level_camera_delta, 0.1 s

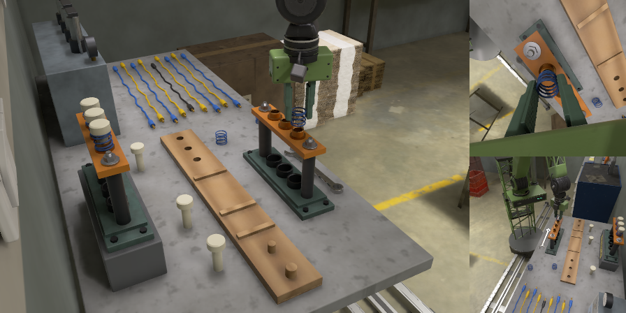R 111 415 798, 0 100 0, -100 0 -9, 30. Base. Camera 600, -2 53 85, 100 4 0

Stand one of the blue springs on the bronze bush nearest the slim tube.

R500501500500500500492 B500500500
